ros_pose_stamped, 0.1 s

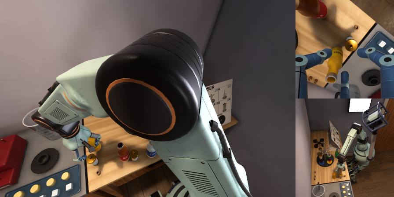R 334 346 178, 0 -1 -100, -6 100 -1, 58, tips 0 -37 146, 32 18 146, -32 19 146. Base. Camera 45 179 712, 63 -26 -73, -39 -92 0
pose: {position: {x: 0.3344, y: 0.3457, z: 0.1778}, orientation: {x: 0.032, y: -0.999, z: 0.004, w: 0.000}}
gripper: {position: 0.0578}
thumb: {thumb_x: 0.0000, thumb_y: -0.0370, thumb_z: 0.1459}
index: {index_x: 0.0323, index_y: 0.0180, index_z: 0.1464}
middle: {middle_x: -0.0318, middle_y: 0.0186, middle_z: 0.1462}
base: {forward: 0.0000, left: 0.0000, turn_left: 0.000}

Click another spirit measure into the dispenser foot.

pose: {position: {x: 0.3264, y: 0.3637, z: 0.1330}, orientation: {x: 0.032, y: -0.999, z: -0.003, w: 0.001}}
gripper: {position: 0.0586}
index: {index_x: 0.0323, index_y: 0.0184, index_z: 0.1464}
middle: {middle_x: -0.0320, middle_y: 0.0186, middle_z: 0.1462}
base: {forward: -0.0001, left: 0.0000, turn_left: 0.000}
